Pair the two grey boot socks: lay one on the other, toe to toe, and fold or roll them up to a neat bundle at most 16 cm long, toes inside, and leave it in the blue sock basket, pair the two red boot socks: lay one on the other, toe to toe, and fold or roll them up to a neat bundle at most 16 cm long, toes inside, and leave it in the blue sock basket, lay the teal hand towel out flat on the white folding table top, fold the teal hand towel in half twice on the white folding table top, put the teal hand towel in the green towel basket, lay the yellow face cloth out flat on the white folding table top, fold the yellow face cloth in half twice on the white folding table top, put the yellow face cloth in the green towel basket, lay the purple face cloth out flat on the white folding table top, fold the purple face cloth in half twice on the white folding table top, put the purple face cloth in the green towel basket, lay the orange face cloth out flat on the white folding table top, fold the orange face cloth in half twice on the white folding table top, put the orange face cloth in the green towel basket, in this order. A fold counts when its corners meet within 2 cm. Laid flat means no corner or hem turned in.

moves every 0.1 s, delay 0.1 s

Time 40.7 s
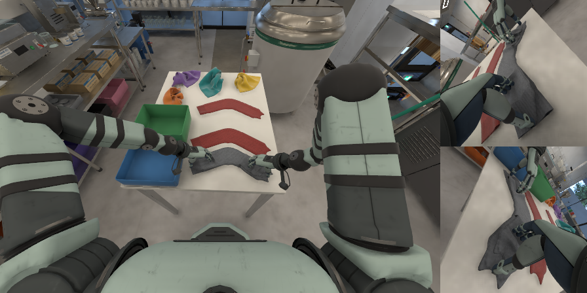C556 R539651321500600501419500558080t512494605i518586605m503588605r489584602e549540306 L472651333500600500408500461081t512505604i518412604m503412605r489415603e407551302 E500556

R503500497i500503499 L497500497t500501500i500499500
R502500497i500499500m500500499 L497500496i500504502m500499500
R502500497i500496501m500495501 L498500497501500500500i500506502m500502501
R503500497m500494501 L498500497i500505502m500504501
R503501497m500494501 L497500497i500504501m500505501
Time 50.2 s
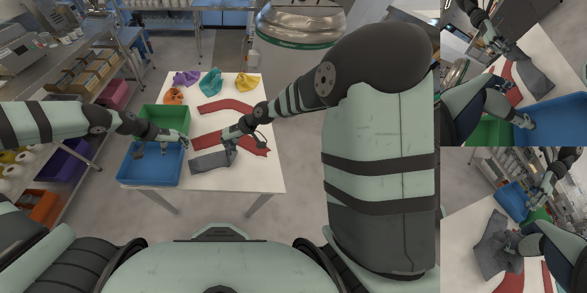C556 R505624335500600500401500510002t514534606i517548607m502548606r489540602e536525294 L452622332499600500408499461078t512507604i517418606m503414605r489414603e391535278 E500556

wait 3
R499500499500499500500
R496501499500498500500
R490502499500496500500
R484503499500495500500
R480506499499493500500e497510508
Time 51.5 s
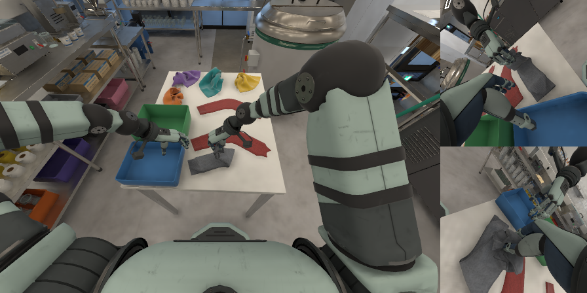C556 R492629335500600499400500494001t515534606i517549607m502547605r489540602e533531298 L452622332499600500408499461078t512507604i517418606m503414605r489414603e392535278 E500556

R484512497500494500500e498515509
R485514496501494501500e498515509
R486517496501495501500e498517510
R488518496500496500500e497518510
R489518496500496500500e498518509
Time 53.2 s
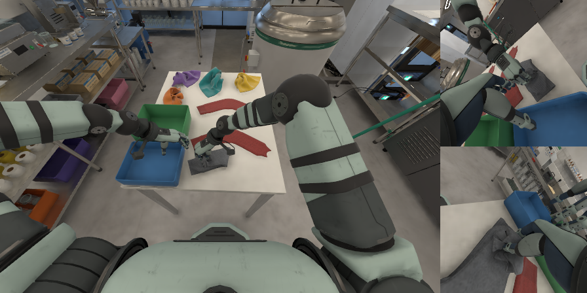C556 R478644333500600499402500478001t515534606i517549607m502547605r490539602e531545305 L452622332499600500408499461078t512507604i517418606m503414605r489414603e392535278 E500556

R496501497t497478500i501516499m500517500r499522500
R496501498t497476499i500517498m501517500r501515499
R496501498501500501500t499484499i500510499m500510500r501509499e502504502
R496501498t500495499i500503499m500503500e504504503
R497501498e504504503
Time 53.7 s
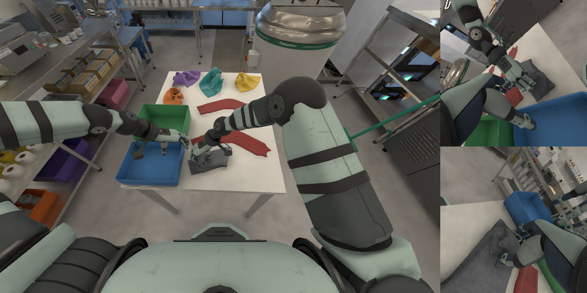C556 R476645333500600500403500477041t512513604i518566605m503566605r489564602e530546305 L452622332499600500408499461078t512507604i517418606m503414605r489414603e392535278 E500556

Ri500499500
hold
hold
hold
R497499497t500497500i500504500m500504500r500504500
R493499496t500495500i500505500m500505500r500505500
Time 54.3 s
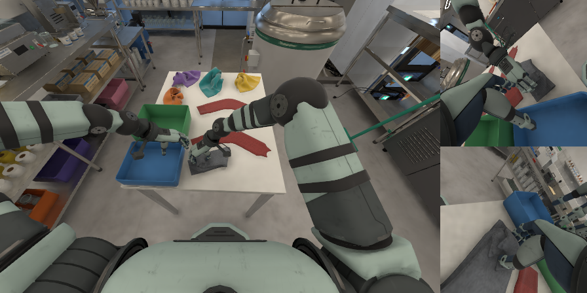C556 R475646332500600500403500477041t512512604i518566605m503566605r490566602e531547306 L452622332499600500408499461078t512507604i517418606m503414605r489414603e392535278 E500556

R488497496t500496500e497503500
R485492496500501499500e499501500
R491482497
R498473498500502500500
R498468498501502502500 Li501494498
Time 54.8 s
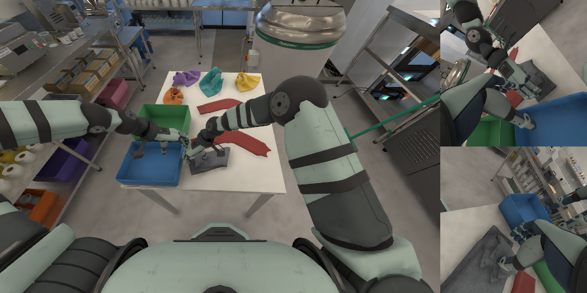C556 R470642331502600499402502479049t512509604i518570605m503571605r490571602e530545305 L452620332501600501408501461078t512507604i517419607m503414605r489414603e392535278 E500556

R498467498502502502500 L500508497498499502500i500493498
R498471499503502503500 Li500494498
R500476500504501504500 Li500496498
R505479502505501504500
R511481504506502503500 Li499503500
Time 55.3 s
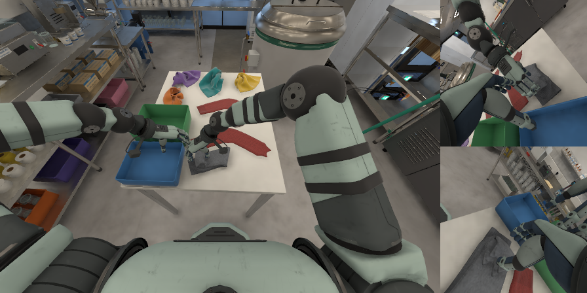C556 R474637331503600495401502486050t512508604i518570605m503571605r490571602e533541304 L453618333506600503408506462081t512507604i519407603m503414605r489414603e389535276 E500556

R518482505506502503500 Li499509502
R528491505504503501500 Li500503499
R536499506502504500500 Li500499498
R538500507501504500500 Li500499499
R537500507501503500500
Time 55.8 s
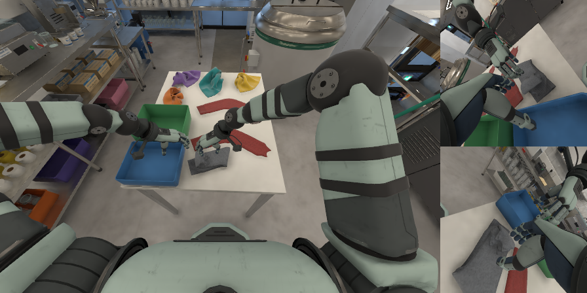C556 R486633334500600500400500492050t512508604i518570605m503571605r490571602e541534302 L452622332500600499408500461080t512507604i518416604m503414605r489414603e391535278 E500556

R533500506500503500500 L500499499500500501500
R524499504 Li500500501
R517499503500501500500
hold
R503500499
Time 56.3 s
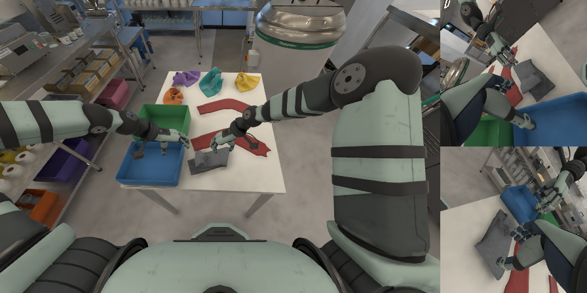C556 R499633337500600500400500496050t512508604i518570605m503571605r490571602e550533301 L452622332499600499408499461081t512507604i517414605m503414605r489414603e392535278 E500556

hold
R501499499
Rt500503500i500498500m500498500r500498500
R501501499500501500500t500504500m500499500r500497500 L498498499500498500500
R501505499t501511500i500494500m500497500 L495498499500496500500
R500509499500502500500t500501500i500498500 L488497499500492500500
R500513499 L482496499501488500500
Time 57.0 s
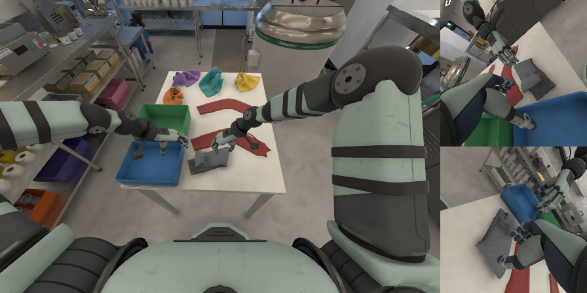C556 R500634337500600500400500497044t513513604i518568605m503569605r490568602e550533301 L451622332499600499409499458080t512507604i517414605m503414605r489414603e391535277 E500556

R500516499500503500500 L478495500501485500500e485506483
R500518498500503500500 L476494500500484500500
R499518498501503501500 L476494500500484500500
R500518499501503501500 L476494500501484500500
R500517499500503500500 L478495500500485501500
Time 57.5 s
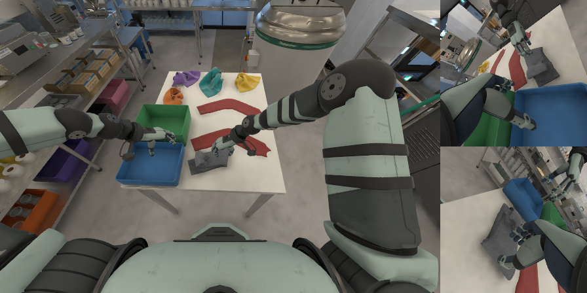C556 R499642337500600500400500502043t512512604i518567605m503568605r490568602e549539305 L439620332500600500423500436080t512507604i517414605m503414605r489414603e384537268 E500556

R500515499500502500500 L480495499500487501500
R500510499 L485496499500490500500
R501506499500501500500 L492497499500494500500
R501502499 L497498499
L500499499
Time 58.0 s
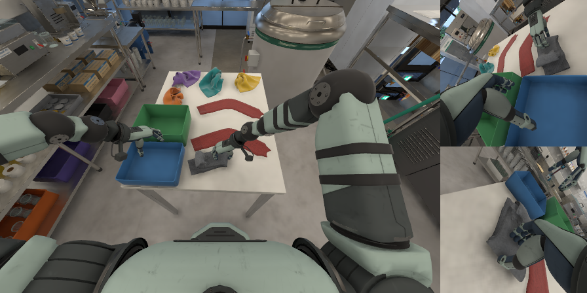C556 R499649337500600500400500505043t512512604i518567605m503568605r490568602e549544307 L430618333500600500438500422080t512507604i517414605m503414605r489414603e380539261 E500556

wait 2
R501500499
R501501499
R501502499 L501499499501499500500
R501502499i500501500
R501502499 L501499499500500500500
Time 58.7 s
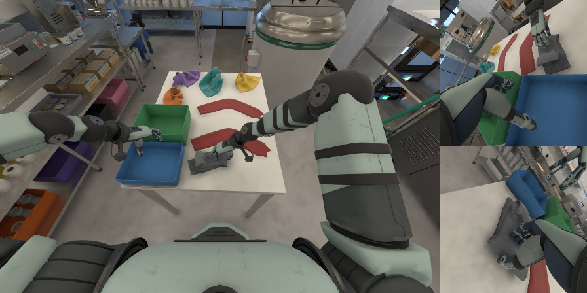C556 R499650337500600500400500505043t512512604i518567605m503568605r490568602e548544307 L430618333500600500439500421080t512507604i517414605m503414605r489414603e380539261 E500556

R501502499
R501502499
R501502499i500501501
R501502499m500501501
hold
Ri500502500
R501503499
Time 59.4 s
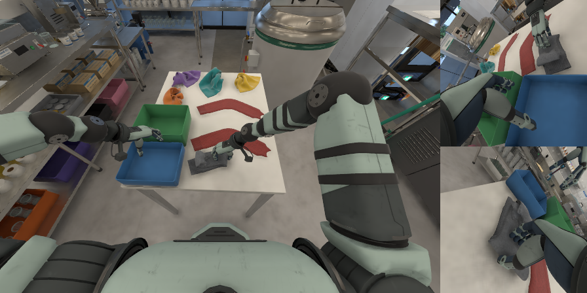C556 R499650337500600500400500505043t512511604i518567605m503567605r490568602e548545308 L430618333500600500439500421080t512507604i517414605m503414605r489414603e380539261 E500556

hold
Ri499503500
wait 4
Rt500503500i501498500m500497500r500497500
R500502499t500505500i501495500m500495500r500495500
Rr500495500
R500503499t500504500i500495500m500495500r500495500
Rt500504500i500495500m500495500r500495500
R501502498i500495500r500495500
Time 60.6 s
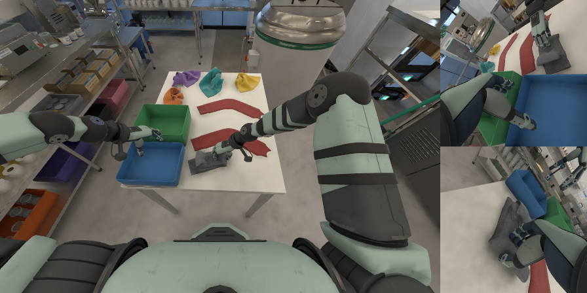C556 R498650337499600500400499505035t512516604i518563605m503563605r490563602e548545308 L430618333500600500439500421080t512507604i517414605m503414605r489414603e380539261 E500556

R500502498t500504500i500495500m500496500r500495500
R500503499t500504500i500495500m500496500r500495500
R500503499t500504500i500495500m500496500r500495500
Rt500504500i500495500m500496500r500495500
R501503499t500504500i500495500m500496500r500495500
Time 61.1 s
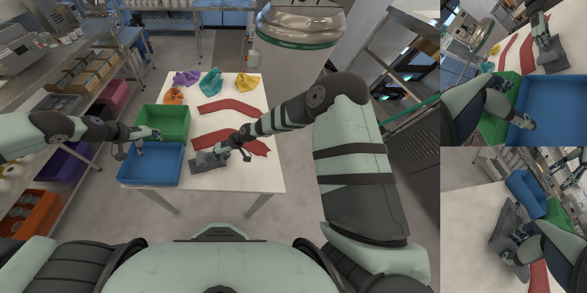C556 R497650337499600500400499505024t513520604i518557605m503557605r490555602e548545308 L430618333500600500439500421080t512507604i517414605m503414605r489414603e380539261 E500556

R500503499t500505500i500495500m500496501r500495500
Rt500505500i500495500m500496501r500495500
R500503498t500505500i500495500m500496500r500495500
Rt500506500i500494500m500495500r500495500
R501503498t500506500i500494500m500495500r500494500
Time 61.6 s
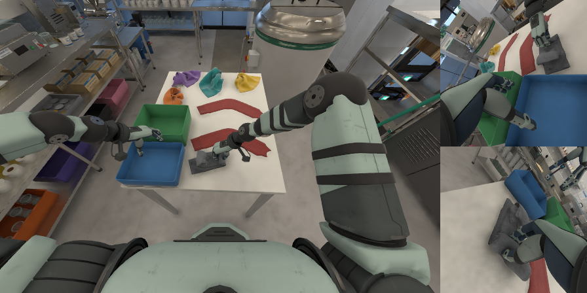C556 R496650337499600500400499505014t512525605i518552606m504551605r490548602e547545308 L430618333500600500439500421080t512507604i517414605m503414605r489414603e380539261 E500556

R501503498t501507499i500493499m500495500r500494500
R500503498t501508499i500492499m500495500r500494499
Rt501504499i500496499m500494500r500494499
Ri500498499m500494500
Rm500494499
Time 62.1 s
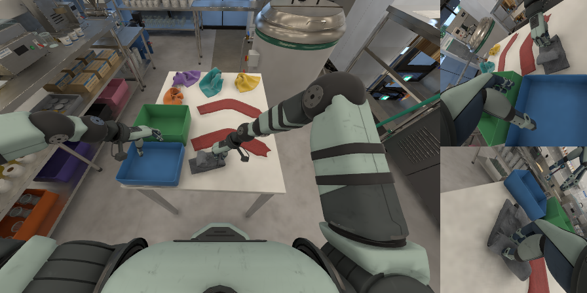C556 R495650337500600500400500505007t512526606i518546606m503546606r489541602e546545308 L430618333500600500439500421080t512507604i517414605m503414605r489414603e380538261 E500556

Rt501511497i500495498m500498498
Rt503526491i499487495m501495496
Rt505537482i498480491m501491495
Rt506541477i498478488m501489494
hold
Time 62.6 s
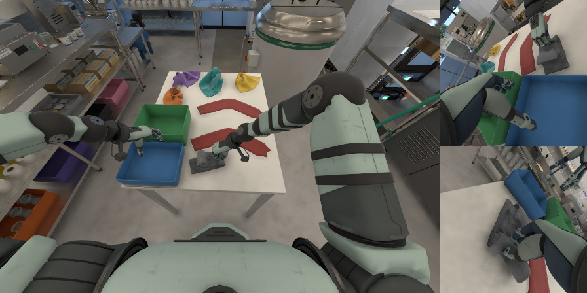C556 R495650337500600500400500505004t512527605i518544605m504543605r489539603e546545308 L430618333500600500439500421080t512507604i517414605m503414605r489414603e380538261 E500556

hold
Ri498478489
R501502499
hold
Rt507541477i498478488
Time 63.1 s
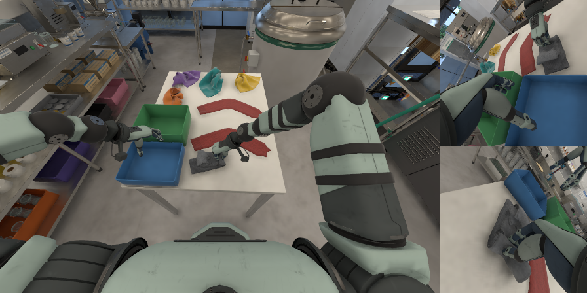C556 R495650337500600500400500505003t511527605i518543606m501542605r489540603e546545308 L430618333500600500439500421080t512507604i517414605m503414605r489414603e380539261 E500556

hold
Ri498478488m503489494
hold
R502502499
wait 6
R502500498
R501497498500499499500
